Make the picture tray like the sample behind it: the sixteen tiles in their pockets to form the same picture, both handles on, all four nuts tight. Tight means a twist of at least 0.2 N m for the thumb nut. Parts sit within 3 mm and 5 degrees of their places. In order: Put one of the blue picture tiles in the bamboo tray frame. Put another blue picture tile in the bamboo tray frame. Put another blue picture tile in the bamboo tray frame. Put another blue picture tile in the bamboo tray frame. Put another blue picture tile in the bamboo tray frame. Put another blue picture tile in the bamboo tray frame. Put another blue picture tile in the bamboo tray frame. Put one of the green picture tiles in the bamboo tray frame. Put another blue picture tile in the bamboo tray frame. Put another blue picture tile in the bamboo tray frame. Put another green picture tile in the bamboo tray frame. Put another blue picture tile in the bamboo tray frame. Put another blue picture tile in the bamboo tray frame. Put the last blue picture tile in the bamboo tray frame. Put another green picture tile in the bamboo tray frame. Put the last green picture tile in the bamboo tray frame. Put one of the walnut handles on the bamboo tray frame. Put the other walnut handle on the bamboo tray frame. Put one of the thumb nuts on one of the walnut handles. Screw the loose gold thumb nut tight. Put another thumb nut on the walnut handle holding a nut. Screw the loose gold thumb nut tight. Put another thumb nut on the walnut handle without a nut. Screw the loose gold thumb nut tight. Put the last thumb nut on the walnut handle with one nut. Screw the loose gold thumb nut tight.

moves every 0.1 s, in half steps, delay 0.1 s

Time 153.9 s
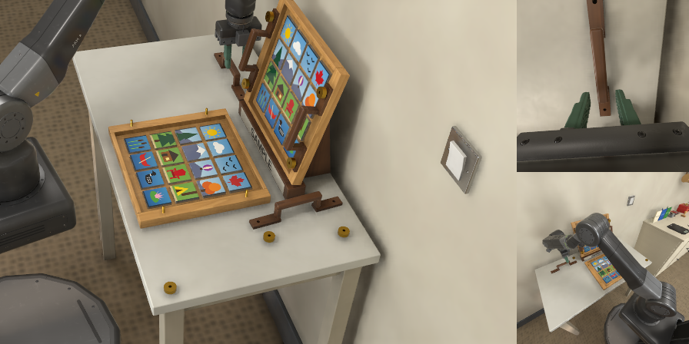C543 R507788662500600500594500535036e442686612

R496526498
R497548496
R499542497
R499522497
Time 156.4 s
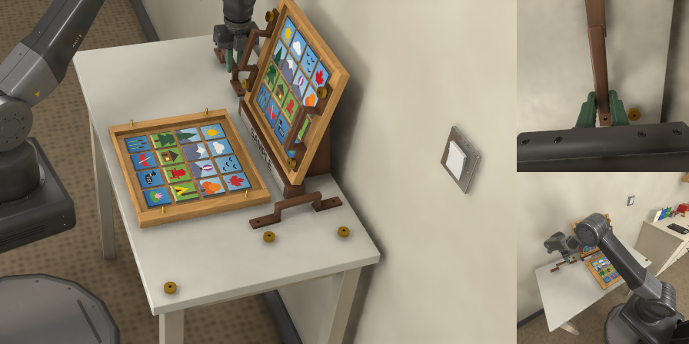C543 R505789660500600500595500532017e441685611

R433464442500554500500
R426482432500560500500
R427494426499562502500
R430500423499564502500
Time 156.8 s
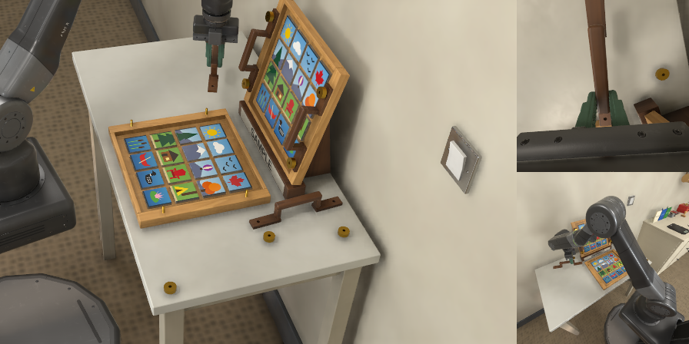C543 R491780648501600500600499494017e430669601

R434502420500564500500
R437502417500562500500
R438504415500562500500
R440504416500564500500
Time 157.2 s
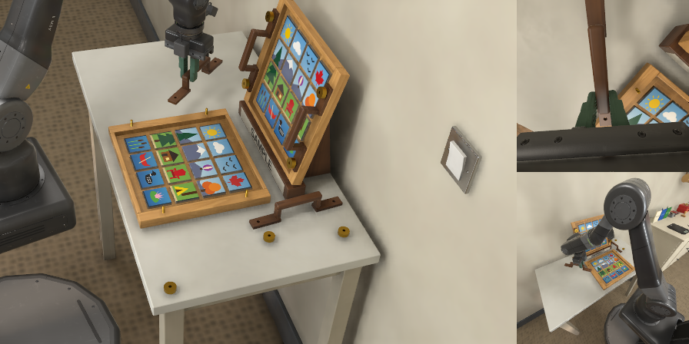C543 R476780630501600501585500448017e421658590

R441502419499564502500
R445502425499560502500
R451506439500554500500
R471514464500538500500
